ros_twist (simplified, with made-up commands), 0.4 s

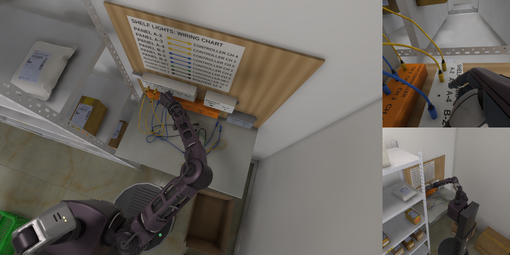R 658 -75 1085, 71 6 -70, 10 98 19, 61, tips 13 -10 103, 13 89 104, 6 36 63, -8 34 56, -18 32 50. Base. Camera 250 -314 1977, 31 10 -94, 31 -95 1

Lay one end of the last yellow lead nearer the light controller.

twist: {linear: {x: -0.133, y: -0.071, z: -0.024}, angular: {x: -0.15, y: -0.04, z: -0.47}}
gripper: {position: 0.038}
thumb: {thumb_x: 0.000, thumb_y: 0.039, thumb_z: -0.020}
index: {index_x: -0.001, index_y: -0.042, index_z: -0.025}
middle: {middle_x: 0.000, middle_y: 0.000, middle_z: 0.000}
ring: {ring_x: 0.000, ring_y: 0.000, ring_z: 0.000}
little: {little_x: 0.000, little_y: 0.000, little_z: 0.000}
cmd_vel: {linear: {x: 0.000, y: 0.000}, angular: {z: 0.000}}
